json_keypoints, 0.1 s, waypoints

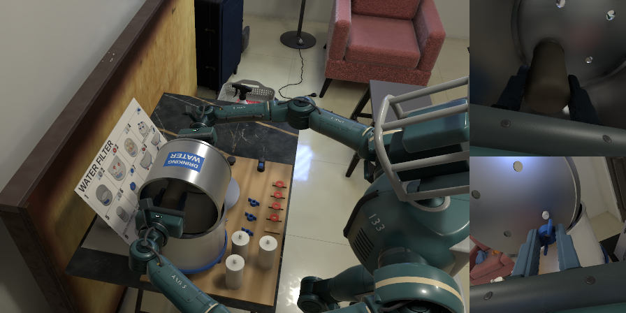R 606 -144 1003, -1 100 0, 96 1 -27, 20. L 606 -2 1011, 0 -99 -14, -100 0 -1, 46. Base. Camera 333 682 1836, 12 -72 -69, -98 -20 3
{"right": {"points": [607.2, -264.3, 1003.1, 586.3, -144.5, 1008.0, 625.2, -144.1, 997.2]}, "left": {"points": [605.9, 117.2, 1027.2, 572.7, -1.7, 1010.8, 639.0, -1.8, 1011.2]}, "base": [0.0, 0.0, 0.000]}

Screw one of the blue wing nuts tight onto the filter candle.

{"right": {"points": [607.3, -250.7, 1006.3, 596.4, -130.8, 1009.8, 615.6, -130.6, 1004.4]}, "left": {"points": [605.4, 118.4, 1027.5, 577.1, -0.5, 1011.3, 633.5, -0.6, 1011.7]}, "base": [-0.5, -0.4, 0.001]}
